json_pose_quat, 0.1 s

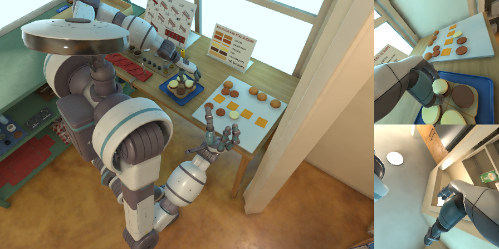R 281 -288 1309, 24 34 91, -17 -91 38, 119, tips 21 -14 152, 30 130 154, 6 130 154. L 559 227 897, 0 -1 -100, -73 68 0, 47, tips 21 -24 153, 33 -91 154, 9 -92 155. Base. Camera -77 -603 1998, 32 45 -83, 77 -64 -5
{"right": {"position": [0.281, -0.288, 1.309], "rotation": [0.110, 0.104, 0.186, 0.971], "gripper": 0.119, "thumb": [0.021, -0.014, 0.152], "index": [0.030, 0.130, 0.154], "middle": [0.006, 0.130, 0.154]}, "left": {"position": [0.559, 0.227, 0.897], "rotation": [0.003, 0.401, -0.916, 0.003], "gripper": 0.047, "thumb": [0.021, -0.024, 0.153], "index": [0.033, -0.091, 0.154], "middle": [0.009, -0.092, 0.155]}, "base": [0.000, 0.000, 0.000]}

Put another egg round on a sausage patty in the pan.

{"right": {"middle": [0.006, 0.130, 0.155]}, "left": {"position": [0.560, 0.227, 0.898], "rotation": [0.002, 0.401, -0.916, 0.004], "gripper": 0.049, "thumb": [0.021, -0.022, 0.153], "index": [0.033, -0.094, 0.154], "middle": [0.009, -0.094, 0.155]}}
